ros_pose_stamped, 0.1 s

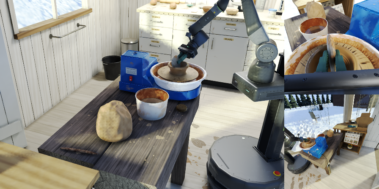R 554 -128 200, 80 38 -47, 42 -91 -1, 14. Base. Camera 1151 1326 801, -23 -85 -47, -97 25 1
pose: {position: {x: 0.5541, y: -0.1281, z: 0.2004}, orientation: {x: -0.837, y: -0.183, z: -0.502, w: 0.114}}
gripper: {position: 0.0142}
base: {forward: 0.0000, left: 0.0000, turn_left: 0.000}

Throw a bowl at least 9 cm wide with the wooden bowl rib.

pose: {position: {x: 0.5579, y: -0.1282, z: 0.1985}, orientation: {x: -0.838, y: -0.181, z: -0.504, w: 0.109}}
gripper: {position: 0.0000}
